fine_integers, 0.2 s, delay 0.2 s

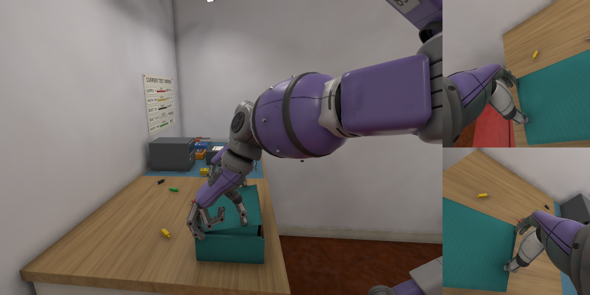R 628 -110 90, -20 4 -98, 96 -19 -20, 81, tips 15 -2 124, 24 94 125, 6 94 126, -10 41 66. L 621 104 90, -20 -5 -98, -94 -25 21, 79, tips 15 0 124, 24 -93 125, 6 -94 125, -10 -40 66. Base. Camera 562 522 375, 13 -96 -25, -99 -13 -2
62770,-10957,8958,-23041,-18851,1967,8079,1506,-165,12407,2374,9413,12549,612,9416,12561,-1002,4057,6594,62138,10428,8950,23572,-18083,-1911,7907,1507,45,12400,2397,-9335,12533,631,-9390,12520,-1003,-4012,6615,0,0,0

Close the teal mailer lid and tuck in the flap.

62740,-11040,7079,-22951,-18782,2051,7912,1519,-11,12436,2378,9365,12521,610,9401,12585,-1000,4058,6562,62078,10358,7074,23451,-17971,-2110,7975,1538,19,12406,2377,-9454,12526,628,-9327,12519,-1001,-4020,6565,5,-25,-1
